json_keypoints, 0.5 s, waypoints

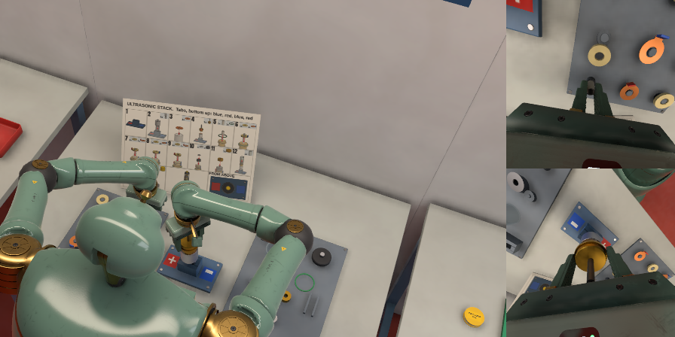R 405 -3 155, 0 -1 -100, -79 62 -1, 57. L 515 178 36, 0 0 -100, 0 100 0, 14. Base. Camera -391 -360 1641, 59 15 -79, 33 -94 7
{"right": {"points": [405.4, -2.0, 275.2, 435.6, -26.6, 155.4, 375.2, 20.6, 155.0]}, "left": {"points": [515.1, 177.6, 156.3, 514.9, 194.5, 36.3, 514.9, 160.8, 36.3]}, "base": [0.0, 0.0, 0.000]}

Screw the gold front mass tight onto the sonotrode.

{"right": {"points": [404.8, -2.5, 275.3, 440.6, -30.1, 155.5, 369.0, 23.7, 155.1]}, "left": {"points": [514.9, 177.8, 155.9, 514.7, 192.8, 35.9, 514.7, 162.8, 35.9]}, "base": [0.2, 0.2, -0.001]}
